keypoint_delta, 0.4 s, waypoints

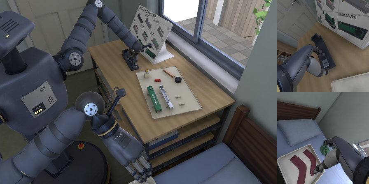R -36 571 305, 0 100 0, 84 0 -54, 96, tips 15 -12 123, 21 106 124, 4 106 125, -13 107 122, -28 104 102. L -57 843 1177, 2 100 0, 37 -1 -93, 49, tips 15 -16 124, 23 -78 125, 6 -82 126, -10 -40 65, -21 -39 58. Base. Camera 880, -2 69 73, 100 3 0

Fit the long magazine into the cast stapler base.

R500500500 L540443431475500499523499500t500500500i500500500m500504500r500499501l500500501 B500500500
